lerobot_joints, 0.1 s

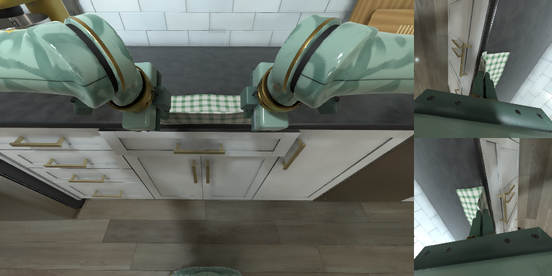R joints 112 37 -83 132 105 -112 39, 480 -101 257, 57 8 -82, -82 0 -57, 2. L joints 115 38 -86 133 105 -108 38, 478 104 258, 57 -10 -82, 82 1 57, 2. Torso joints 226. Base. Head 0 50. Camera 193 0 505, 64 0 -77, 0 -100 0
{"right_j1.pos": 112.3, "right_j2.pos": 37.0, "right_j3.pos": -83.2, "right_j4.pos": 132.2, "right_j5.pos": 105.3, "right_j6.pos": -112.4, "right_j7.pos": 39.3, "right_grip.pos": 2, "left_j1.pos": 114.9, "left_j2.pos": 38.4, "left_j3.pos": -85.6, "left_j4.pos": 132.9, "left_j5.pos": 104.5, "left_j6.pos": -108.3, "left_j7.pos": 38.0, "left_grip.pos": 2, "t1.pos": 226.5, "forward.pos": 0.0, "left.pos": 0.0, "turn_left.pos": 0.0, "pan.pos": 0.0, "tilt.pos": 50.0}

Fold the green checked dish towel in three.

{"right_j1.pos": 115.2, "right_j2.pos": 36.7, "right_j3.pos": -81.7, "right_j4.pos": 126.8, "right_j5.pos": 116.2, "right_j6.pos": -111.9, "right_j7.pos": 35.0, "right_grip.pos": 0, "left_j1.pos": 118.0, "left_j2.pos": 37.6, "left_j3.pos": -84.4, "left_j4.pos": 127.1, "left_j5.pos": 115.8, "left_j6.pos": -108.2, "left_j7.pos": 33.4, "left_grip.pos": 0, "t1.pos": 226.4, "forward.pos": 0.1, "left.pos": 0.0, "turn_left.pos": 0.0, "pan.pos": 0.0, "tilt.pos": 50.0}
